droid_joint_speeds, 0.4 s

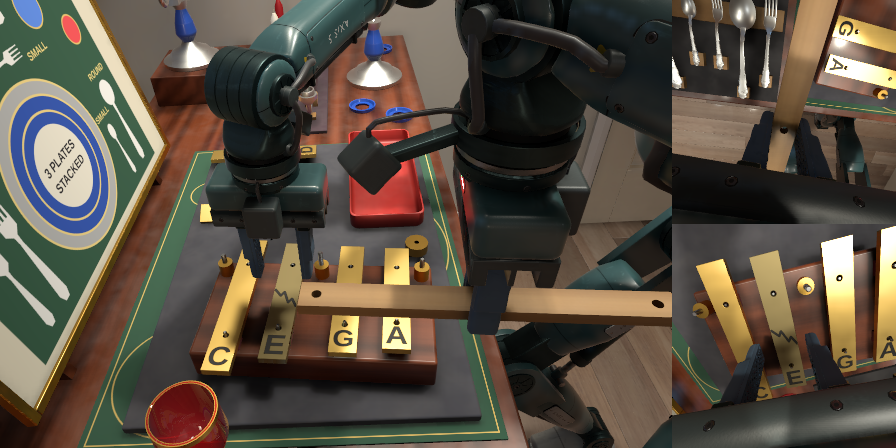R joints 108 6 -112 61 -65 81 -25, 556 -28 117, 1 0 -100, -97 26 -1, 45. L joints 117 40 -95 106 113 -96 51, 411 150 218, 1 0 -100, -27 -96 0, 23. Torso joints 262. Base. Camera 543 380 504, -10 -76 -64, -98 17 -6

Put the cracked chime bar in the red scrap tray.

[-0.12, -0.01, -0.04, -0.01, -0.07, -0.11, 0.00, 0.60, 0.00, 0.00, 0.00, 0.00, 0.00, 0.00, 0.00, 0.98, 0.000, 0.000, 0.000, 0.000]
